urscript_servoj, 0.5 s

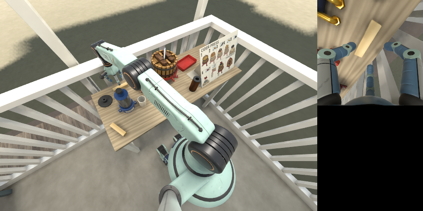R joints -12 65 32 -2 75 12, 663 148 89, -1 0 -100, 100 1 -1, 70, tips 0 -43 147, 37 22 147, -37 22 147. Torso joints 246. Base. Camera 28 175 714, 39 -25 -89, -54 -84 0
servoj([-0.2120, 1.1327, 0.5532, -0.0337, 1.3072, 0.2097])
rq_move(130)
set_thumb([0.000, -0.043, 0.147])
set_index([0.037, 0.022, 0.147])
set_middle([-0.037, 0.022, 0.147])
set_torso([0.246])
set_base([0.000, 0.000, 0.0000])

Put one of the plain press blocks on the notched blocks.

servoj([-0.2112, 1.1531, 0.6317, -0.0349, 1.2081, 0.2038])
rq_move(129)
